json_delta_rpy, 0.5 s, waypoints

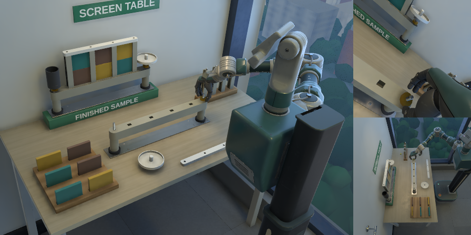R 593 -198 133, 0 0 -100, 100 2 0, 37, tips 15 21 124, 24 73 126, 7 73 125, -10 40 66, -21 39 60. Base. Camera -534 797 1073, 65 -49 -58, -56 -83 7

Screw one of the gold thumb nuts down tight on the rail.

{"arm": {"position": {"x": -4.9, "y": 17.8, "z": 0.0}, "rotation": {"roll": 0.1, "pitch": 0.0, "yaw": -0.1}, "grip": 0.26, "thumb": {"thumb_x": 0.3, "thumb_y": 10.8, "thumb_z": -2.2}, "index": {"index_x": -1.0, "index_y": -5.4, "index_z": -1.0}, "middle": {"middle_x": -1.0, "middle_y": -5.1, "middle_z": -1.0}, "ring": {"ring_x": 0.0, "ring_y": 0.0, "ring_z": -2.0}, "little": {"little_x": 0.0, "little_y": 0.0, "little_z": -2.0}}, "base": {"forward": -0.2, "left": 0.1, "turn_left": 0.0}}
